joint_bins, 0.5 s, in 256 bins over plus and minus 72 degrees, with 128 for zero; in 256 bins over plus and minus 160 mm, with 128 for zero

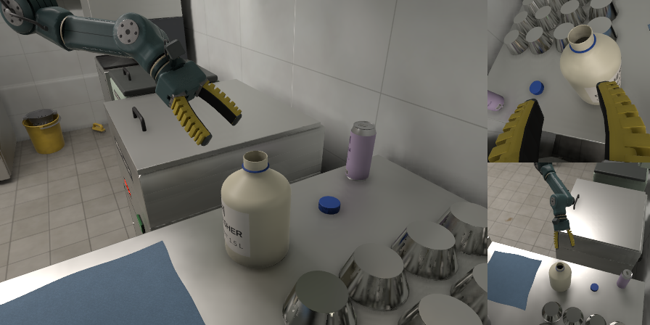R joints -47 -30 37 76 -23 -36 -140, 379 248 196, 68 39 -63, 39 -91 -14, 62. Torso joints 563. Base. Camera 896 45 439, -79 37 -49, 44 90 -3

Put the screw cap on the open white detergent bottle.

128 128 128 128 128 128 128 171 128 125 230 126
